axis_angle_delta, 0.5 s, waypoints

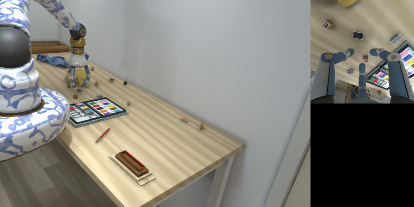R 426 341 65, -2 -1 -100, 9 -100 1, 44, tips 0 -31 146, 26 15 146, -26 15 147. Base. Camera -121 -761 517, 65 65 -40, 74 -67 12

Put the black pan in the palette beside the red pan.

position: 1.9 2.7 -2.2; rotation: 0.02 -0.04 -1.00 10.3; thumb: 0.0 0.0 0.0; index: 0.1 0.0 0.0; middle: 0.0 0.0 -0.1
base: 0.0 0.0 0.0
